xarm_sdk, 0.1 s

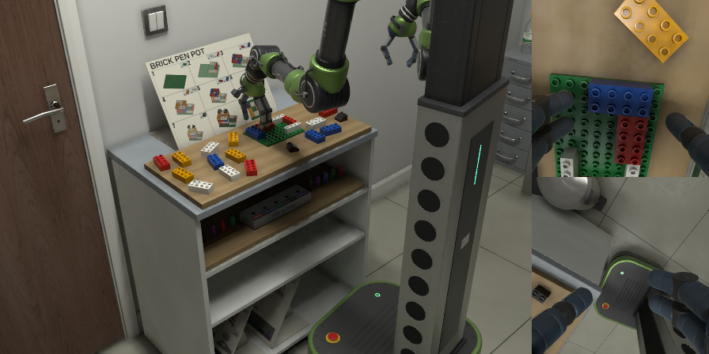R 286 -396 205, 0 0 -100, -87 -50 0, 46, tips 0 -32 145, 12 31 147, -12 31 147. L 544 42 81, -3 1 -100, 99 -16 -3, 76, tips 0 47 145, 12 -46 146, -12 -46 146. Base. Camera -683 1331 930, 58 -63 -51, -75 -66 -3
right.set_servo_cartesian([286.4, -395.9, 204.9, 179.9, 0.2, -59.9])
right.set_gripper_position(310)
right.move_thumb(0.0, -32.1, 145.3)
right.move_index(11.5, 31.0, 146.6)
right.move_middle(-11.5, 31.0, 146.5)
left.set_servo_cartesian([544.2, 42.2, 81.1, -178.3, -0.1, 80.9])
left.set_gripper_position(512)
left.move_thumb(0.0, 46.9, 145.3)
left.move_index(11.5, -46.2, 146.4)
left.move_middle(-11.5, -46.2, 146.5)
base.move(0.0, 0.0, 0.0)

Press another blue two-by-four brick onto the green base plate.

right.set_servo_cartesian([286.3, -395.9, 204.6, 179.8, 0.2, -59.9])
right.set_gripper_position(311)
right.move_thumb(0.0, -32.1, 145.4)
right.move_index(11.5, 31.6, 146.5)
right.move_middle(-11.5, 31.6, 146.5)
left.set_servo_cartesian([544.2, 42.1, 81.6, -178.2, -0.1, 80.9])
left.move_thumb(0.0, 47.4, 144.6)
left.move_index(11.5, -45.7, 146.4)
left.move_middle(-11.5, -45.8, 146.5)
base.move(-0.1, 0.0, 0.0)
